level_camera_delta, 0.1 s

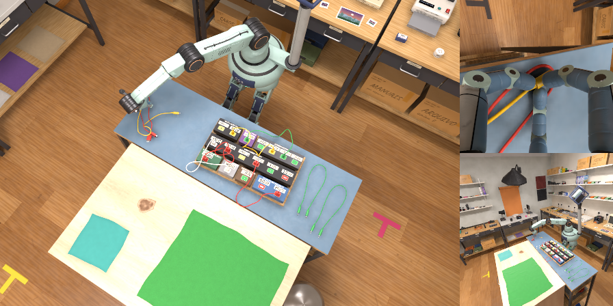R -424 1621 969, 3 82 58, 88 -29 37, 11, tips 0 -10 131, 14 9 132, -10 11 133. Base. Camera 1626, 2 92 38, 100 -2 0

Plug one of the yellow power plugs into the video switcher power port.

R501503501501500499489t500502499i494496497m503493496 B500500500
